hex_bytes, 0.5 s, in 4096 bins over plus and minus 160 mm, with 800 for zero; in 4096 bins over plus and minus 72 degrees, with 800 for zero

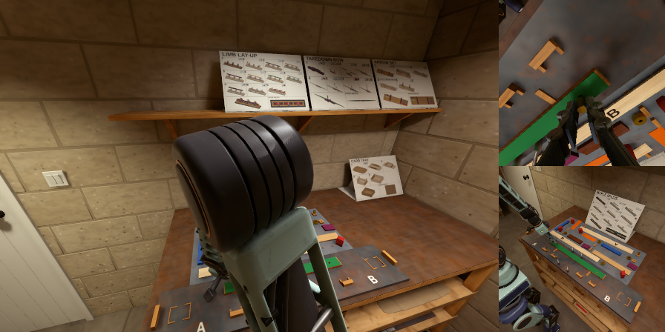R -48 623 399, 11 93 35, -96 1 28, 14. Base. Camera 691, 0 39 92, 100 0 0

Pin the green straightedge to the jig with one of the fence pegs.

81F7F5860800800800F49800800800
